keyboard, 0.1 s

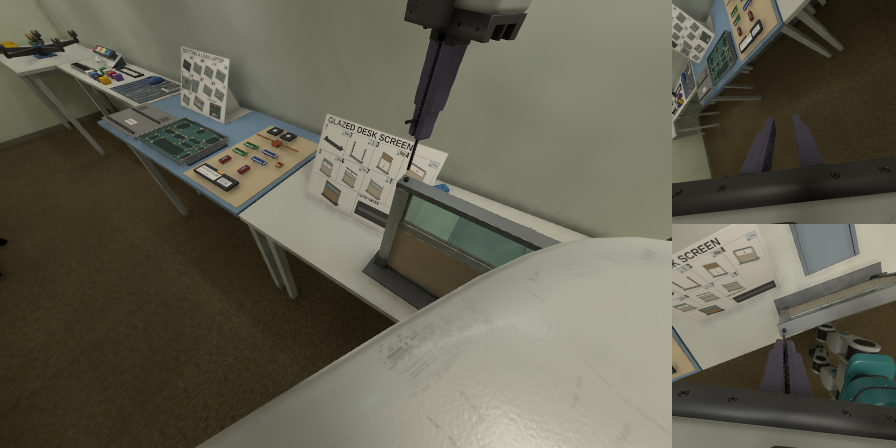R 133 172 338, -2 100 -1, 41 0 -91, 4. L -506 226 73, -19 76 62, 54 61 -58, 27. Base. Head -28 50. Camera 585, 0 77 64, 100 0 0

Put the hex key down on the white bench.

R> a4 w1 k2 e2 j1 x4 L> d6 f1 w4 l1
